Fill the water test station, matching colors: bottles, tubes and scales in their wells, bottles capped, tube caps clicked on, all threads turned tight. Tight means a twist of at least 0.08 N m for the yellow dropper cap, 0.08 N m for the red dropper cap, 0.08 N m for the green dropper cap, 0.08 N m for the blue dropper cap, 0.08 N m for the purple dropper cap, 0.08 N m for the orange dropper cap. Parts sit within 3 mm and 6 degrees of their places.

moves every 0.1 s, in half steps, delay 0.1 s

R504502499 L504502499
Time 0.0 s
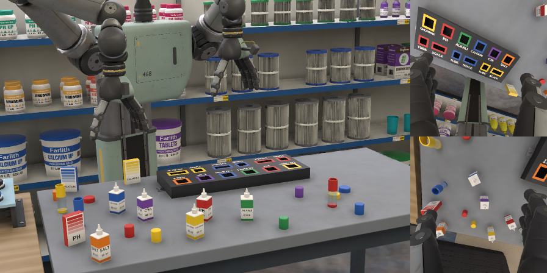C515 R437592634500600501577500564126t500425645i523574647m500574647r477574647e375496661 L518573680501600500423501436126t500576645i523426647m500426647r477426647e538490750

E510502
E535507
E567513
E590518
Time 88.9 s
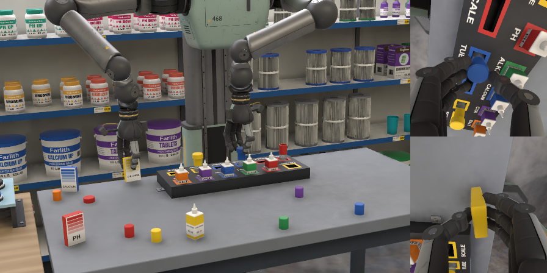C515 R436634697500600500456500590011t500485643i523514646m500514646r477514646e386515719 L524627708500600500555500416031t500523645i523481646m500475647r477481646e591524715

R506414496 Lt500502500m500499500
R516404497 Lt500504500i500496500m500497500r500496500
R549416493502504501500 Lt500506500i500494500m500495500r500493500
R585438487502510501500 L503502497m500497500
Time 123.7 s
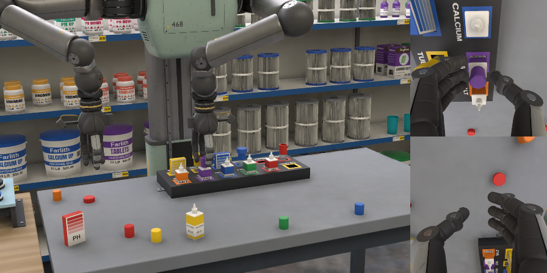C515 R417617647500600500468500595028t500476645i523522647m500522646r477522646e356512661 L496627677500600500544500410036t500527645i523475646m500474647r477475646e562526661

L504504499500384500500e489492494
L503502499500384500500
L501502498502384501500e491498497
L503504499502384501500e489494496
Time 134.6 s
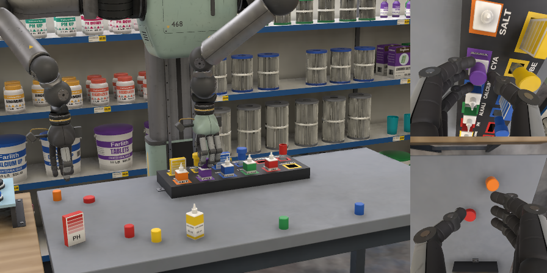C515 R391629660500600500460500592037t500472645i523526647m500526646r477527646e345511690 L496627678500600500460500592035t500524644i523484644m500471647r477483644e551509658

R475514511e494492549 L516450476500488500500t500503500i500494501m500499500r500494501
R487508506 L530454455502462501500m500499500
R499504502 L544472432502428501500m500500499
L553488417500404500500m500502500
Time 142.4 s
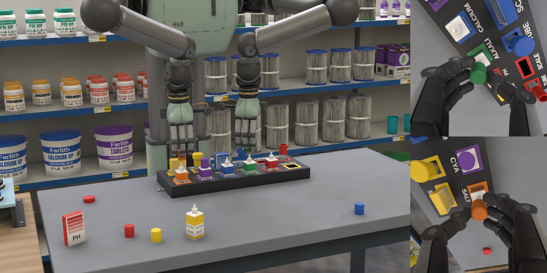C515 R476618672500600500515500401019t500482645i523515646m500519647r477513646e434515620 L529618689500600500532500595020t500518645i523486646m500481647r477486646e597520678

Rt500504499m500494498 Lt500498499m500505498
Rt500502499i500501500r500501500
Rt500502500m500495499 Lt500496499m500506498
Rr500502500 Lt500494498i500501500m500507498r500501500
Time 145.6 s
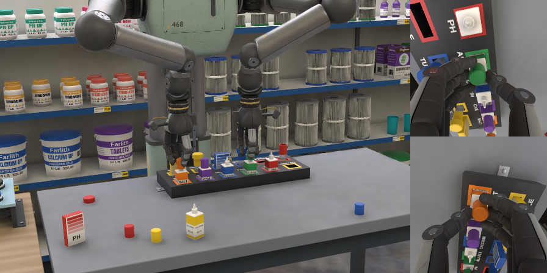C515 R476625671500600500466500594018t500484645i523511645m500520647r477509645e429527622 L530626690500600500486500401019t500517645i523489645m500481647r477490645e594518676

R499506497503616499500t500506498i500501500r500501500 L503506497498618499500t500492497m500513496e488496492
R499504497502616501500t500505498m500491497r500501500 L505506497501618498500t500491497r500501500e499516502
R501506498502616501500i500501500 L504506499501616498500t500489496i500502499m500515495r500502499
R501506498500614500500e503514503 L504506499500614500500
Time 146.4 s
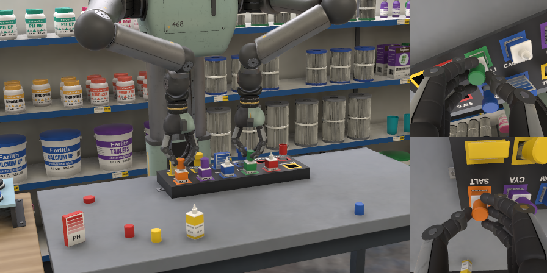C515 R475625672500600500597500526019t500483645i523512645m500520647r477510645e429526621 L530626690500600500403500523018t500516644i523491644m500481647r477491644e594518675

R501504498501610498500t500505498m500493498 L505506497501610498500t500494498m500509497
R500504500502592501500t500501500i500501500m500499500r500501500 L503506497501592498500t500499500m500501500
R503504499502564501500t500499500m500501500 L503506497500566500500t500501500i500499500m500499500r500499500
R503504499500532500500t500498500i500502500r500502500 L505506497500532500500
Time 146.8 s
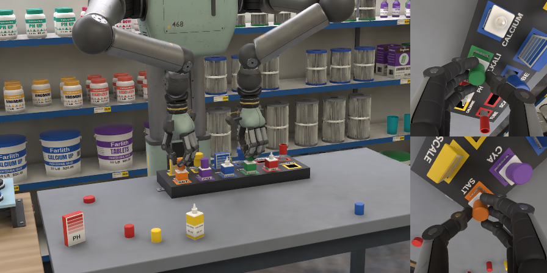C515 R475625672500600500588500453020t500483645i523511645m500521647r477510645e427528622 L530626690501600500446501584019t500516644i523491644m500479647r477491644e593516674

Rt500498500i500502500m500500499r500502500 Lt500501500i500498500m500499500r500498500
Rt500498500i500503500m500501500r500503500 L503504499t500501500i500498500r500498500
Rt500495500i500505500m500504500r500505500 Lt500505499i500495500m500496499r500495500
Rt500492500i500510501m500508500r500511501 Lt500510500i500488502m500493500r500488502
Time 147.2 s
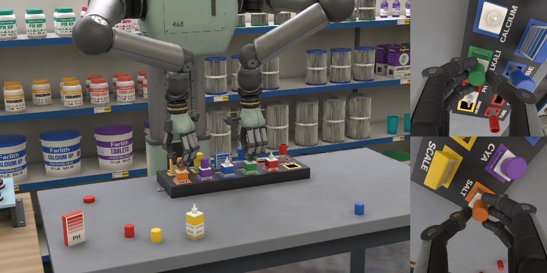C515 R475625672500600500584499446023t500481645i523514645m500522647r477512645e427529622 L531626690501600500452501588023t500518645i523489644m500478647r477489644e592516674

Ri500510501m500506499r500511501 Li500487502m500494499r500487502
Ri500508501m500503499r500509501 Lt500506501m500498500r500489502
Rt500497500m500499500r500505501 Li500494501
R503504497500490500500m500498500 L501504496502490501500m500502500
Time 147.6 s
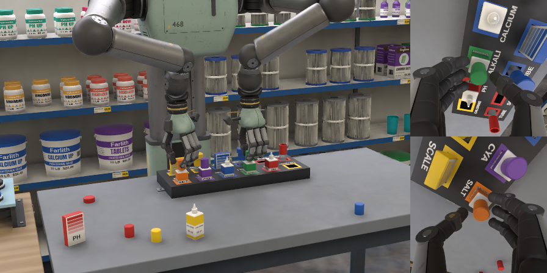C515 R475626672500600500584500446036t500474645i523523646m500528646r477523646e427529622 L531626690501600500452501588036t500527645i523477646m500473647r477477646e592516674

R503504497500462500500m500498500r500502500 L501502496501462503500i500498501
R503502497499430502500i500501500e516488495 L503502497499432502500
R503502497499406502500m500499500r500501500 L503502497500406500500r500499500
R503502497499390502500 L505504497500390500500
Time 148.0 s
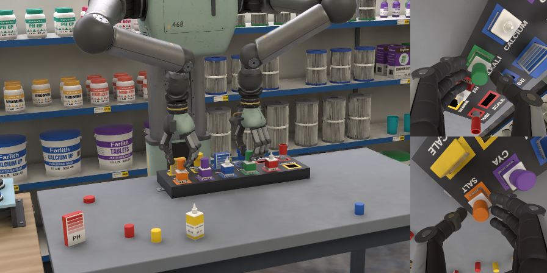C515 R476625672500600500598500482036t500473645i523525646m500526646r477525646e428528622 L531626690500600500423500564035t500527645i523475647m500474647r477475646e594517675

R501502496499386502500e520486498 L503504497500386500500
R503502497500384500500 L503504499500384500500
R503502499500384500500e518484498 L501504498500384500500e500512500
R501504498499382502500 L503504499502384501500
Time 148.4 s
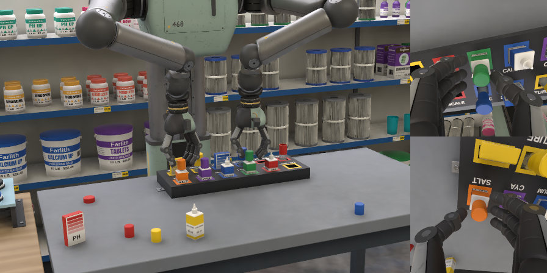C515 R476625672500600500577500563035t500473645i523525646m500526647r477526647e430525621 L531626690500600500402500482035t500527645i523475647m500475647r477475646e596521677

R503502497499384502500 L503502497500384500500
R503502499500384500500e520484498 L503502497500384500500e497512503
R501504498500382500500 L501504498499382502500
R501504496500382500500 L501504498499382502500
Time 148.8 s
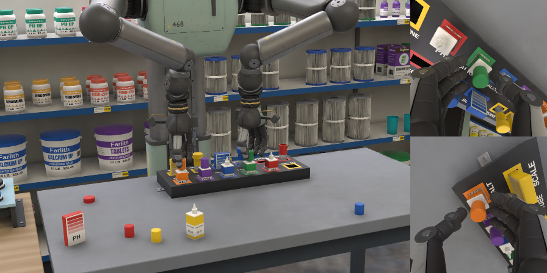C515 R476625672500600500499500600035t500473645i523525646m500526647r477526647e432522621 L531626690500600500452500412035t500527645i523475647m500475647r477475646e597524679

R503504499499384502500e523484499 L503504499502386501500e502510501
R503502499497384501500 L503504499502384501500
R501502496498384499500 L503502497500384500500
R503504499500384500500e518482498 L503504499500384500500
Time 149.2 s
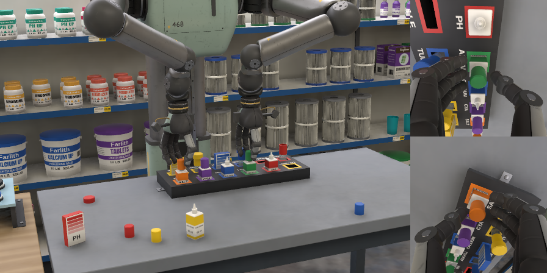C515 R476625672500600500422500563035t500473645i523525646m500526647r477526647e435518620 L531626690500600500537500407035t500527645i523475647m500475647r477475646e598527681

R503504499499384502500 L501504498500384500500
R503502497499382502500 L503504497500382500500e494498492
R501502498500384500500e506500500 L503504499501384503500e491482489
R501504498500382500500e499510502 L501502498501382503500
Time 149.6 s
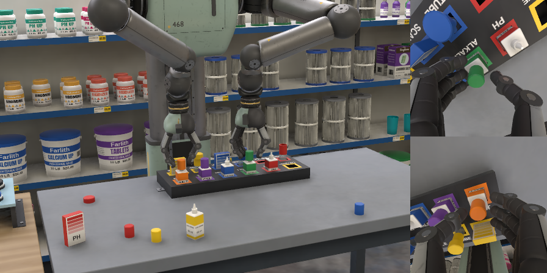C515 R476625672500600500402500479035t500473645i523525646m500526647r477526647e438515620 L531626690500600500596500471035t500527645i523475647m500475647r477475646e599529682

R501504498500384500500 L501502498500384500500
R501502496497382501500t500503500i500498500m500498500r500498500 L503504499500382500500t500497500i500503500m500503500r500502500
R503502497497382501500t500506500i500495500m500494500r500494500e504506501 L503504497502384501500t500494500i500506500m500506500r500505500e494494492
R503504499500388500500t500510500i500491500m500491500r500491500 L503504499502390501500t500491500i500509500m500509500r500509500e490484486
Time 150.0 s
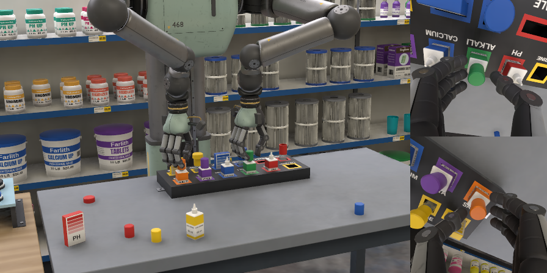C515 R476625672500600499455499411033t500474645i523525646m500525646r477525647e438514620 L531626690500600500584500555033t500526645i523476647m500476647r477475646e599529682

R499504497500404500500t500505500i500496500m500493500r500495500 L501504498500402500500t500495500i500505500m500505500r500509500e495492490
R501502498499438502500t500506500i500495500m500495500r500495500 L503504499500436500500t500495500i500505500m500506500r500504500
R504502499500500500500t500502499i500499500m500499500r500499500 L504504499500500500500t500498499i500501499m500502499
R504504499500558500500t500511496i500495499m500495498r500495499 L504504499500558500500t500489496i500506498m500507498r500503499
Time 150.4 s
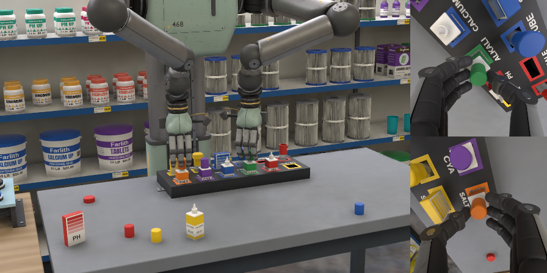C515 R476625672500600500510500401021t500480645i523518646m500519647r477518647e438515620 L531626690500600500540500592022t500520645i523483647m500481647r477483646e598527681

R501504498502594501500t500515494i500494498m500492497r500493498 L503502499500594500500t500480491i500510496m500512495r500509496
R503504499503610499500t500515493i500493497m500491496r500493497 L503504499500610500500t500475488i500512495m500516494r500512495e491486489
R503504497501618498500t500514494i500494498m500488496r500494498 L503504497500618500500t500478490
R501504496500618500500t500515493i500494498m500484494r500495498 L503504497500618500500t500482491i500506498m500522492r500506498e496494494
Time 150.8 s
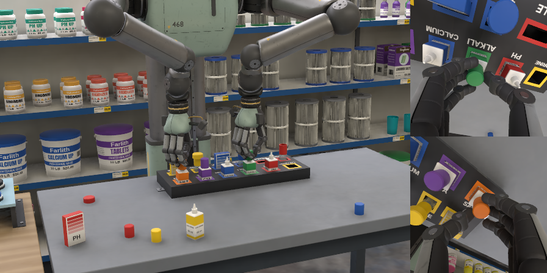C515 R476625672500600500442500419016t500486643i523513645m500520647r477511644e436518620 L531626690500600500591500542018t500513642i523492643m500477647r477492643e598526680

R504502495502616501500t500516492m500482494r500495498 L505504497501616498500t500485493i500503500m500525491r500503500
R504502495502618501500t500517492i500495498m500481493 L505504497501618498500t500487494m500526491r500501501
R503504497500616500500t500515492m500482493r500498499 L503504497501616498500t500488495i500500501m500521494
R499504496500616500500t500516493i500495499m500480494r500498500e499512502 L503504499501616498500t500490496i500498501m500520494r500498501
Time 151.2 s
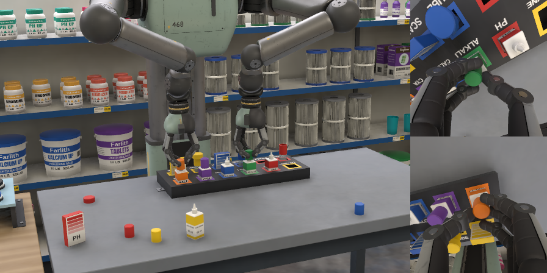C515 R476625672500600500400500505015t500487643i523511644m500520646r477506642e433523621 L531626689500600500584500446018t500512643i523496642m500476648r477495642e598524679

R497504497500616500500m500481494r500499500e501502498 L503504499501616498500t500492497i500497502m500518495r500497501
R496504499502618501500t500516493i500496499m500482494e504498499 L500504500500618500500t500494498i500496502m500517496r500496502
R494504498502618501500t500516493i500498499m500483494r500501500 L500504500500618500500t500496499i500496502m500515496r500496502
R495504496502616501500t500514494i500500499m500486495r500502501 L503504499499616497500t500497499i500496501m500514496r500496501e481484481
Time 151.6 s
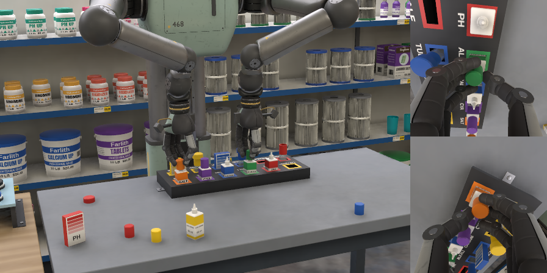C515 R477625671500600500433500574015t500486644i523510644m500519647r477506643e432523621 L530626689499600500523500403019t500513644i523493644m500477648r477492644e596521678

R494504498500614500500t500512495i500501500m500487496r500503501 L504506499499616497500t500498499i500496501m500513496r500496501
R494504498500618500500t500511496 L504506499500618500500t500499500m500511497r500496501
R494504498502616501500t500510496m500486495r500502501e497510503 L504504499500616500500t500498499m500513496
R496506499502616501500m500485495 L503504499501618498500t500494498i500500501m500513496r500501500e485496489
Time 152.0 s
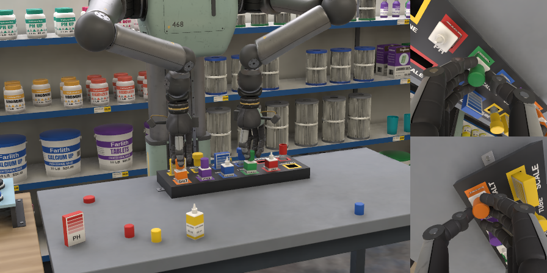C515 R476625671500600500525500597016t500486644i523511645m500520647r477508643e428527622 L530626690500600500431500428019t500517645i523489645m500480647r477488645e594518675

R497506501502618501500e506502500 L503504499501618498500t500490497i500501500m500513496e495510496
R499504504502616501500 L503504499500616500500t500489496i500502499e501512503
R501506504502616501500t500510496m500486495e507502498 L504504499500616500500t500490496
R501506504503616499500t500506497m500491497e513490498 L504504499498616499500t500494498i500501500m500509497
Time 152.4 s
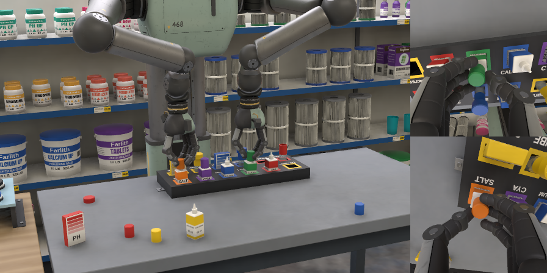C515 R476626671500600500591500542016t500485644i523511644m500519647r477509644e428527622 L530626690500600500400500508018t500516645i523491644m500480648r477489645e594519675

R499504504503618499500t500502499m500498499 L503504499498618499500t500499500i500499501m500502499e499504497
R501504504502610501500t500499500m500501500 L502504501500610500500t500501500i500498501m500500499r500499500e503516505
R503504503502598501500i500501500r500501500 L504504499500598500500t500502500m500500499r500498500
R504504501500564500500t500499500i500502500r500502500 L505504497500564500500t500502500i500498500
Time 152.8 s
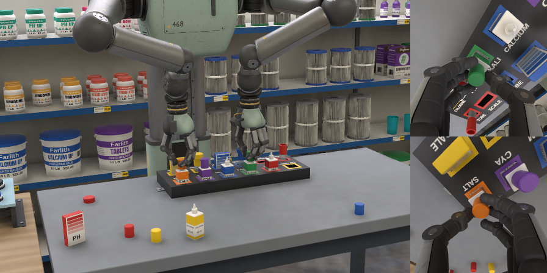C515 R475626672500600500592500461019t500484644i523511645m500521647r477509644e428528622 L530627690500600500439500579022t500518645i523489645m500478647r477489645e594519676

R501504498500500500500t500499500m500501500e511494497 L503504497500498500500t500502500i500498500m500499500r500497500
R503502497500442500500t500496500i500505500m500503500r500505500e516486497 L501504496500442500500t500504500i500495500m500497500r500496500
R503502497499406502500t500490500i500511501m500508499r500511501 L503504497502406501500t500508500i500489501m500494500r500491501
R503504497499388502500i500512501m500509499r500513502 L503502497502390501500t500508500i500488501r500489501
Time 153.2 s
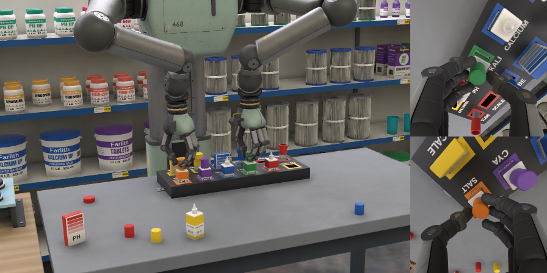C515 R475626672500600500598500481023t500482644i523514645m500523647r477512644e429527622 L530627690500600500424500564026t500520645i523487645m500477647r477486645e595520676

R503504497500384500500t500492501i500509502m500506500r500511502 L503502497500386500500i500490501m500497499r500491501
R503502499500384500500i500505501m500501500e520484496 L503504497500384500500t500503500m500500499r500494501e501510504
R503502499499382502500m500497501 L503504499500382500500
R503504497499384502500m500496500 L503504499500384500500m500501500
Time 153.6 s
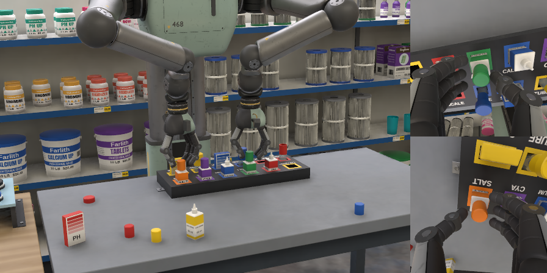C515 R476626672500600500577500564038t500474645i523524646m500529646r477524646e430524621 L531627690500600500402500482036t500527645i523476646m500474646r477476646e597523678

R501504496500384500500r500501500e515484499 L503504499500384500500
R501502498500382500500r500501501 L501504496500384500500e495504496
R501502498498382499500 L503504497500382500500e494498494
R503504499498384499500 L503504499499382502500
